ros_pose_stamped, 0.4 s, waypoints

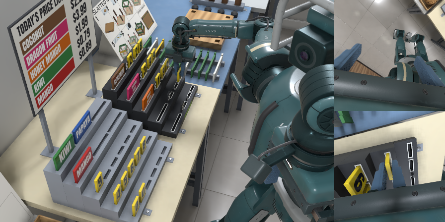R 183 -631 94, 0 0 -100, -86 51 0, 13. L 268 318 543, 0 0 -100, 0 -100 0, 110. Base. Camera 516 598 1025, -17 -73 -67, -98 21 1
right_pose: {position: {x: 0.1832, y: -0.6307, z: 0.0935}, orientation: {x: 0.495, y: -0.869, z: -0.001, w: 0.001}}
right_gripper: {position: 0.0128}
left_pose: {position: {x: 0.2684, y: 0.3183, z: 0.5429}, orientation: {x: 1.000, y: 0.000, z: 0.001, w: 0.000}}
left_gripper: {position: 0.1100}
base: {forward: 0.0000, left: 0.0000, turn_left: 0.000}

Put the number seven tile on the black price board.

right_pose: {position: {x: 0.1835, y: -0.6298, z: 0.1059}, orientation: {x: 0.495, y: -0.869, z: -0.001, w: 0.001}}
right_gripper: {position: 0.0278}
left_pose: {position: {x: 0.2685, y: 0.3182, z: 0.5431}, orientation: {x: 1.000, y: 0.000, z: 0.001, w: 0.000}}
base: {forward: -0.0001, left: 0.0000, turn_left: 0.000}
